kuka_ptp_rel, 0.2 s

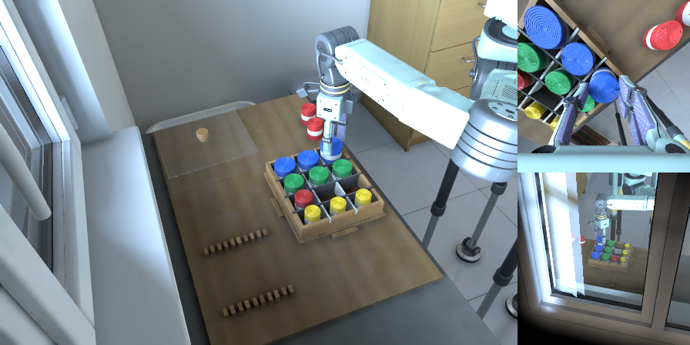R joints -45 106 81 132 72 86 -40, 543 -138 101, 0 0 -100, -74 -67 0, 48. Torso joints 618. Base. Camera 950 540 781, -22 -68 -70, -93 37 -7

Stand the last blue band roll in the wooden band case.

PTP_REL {A1 0.21, A2 -0.85, A3 2.27, A4 0.63, A5 2.17, A6 -1.21, A7 -0.38}
GRIP(40.0)
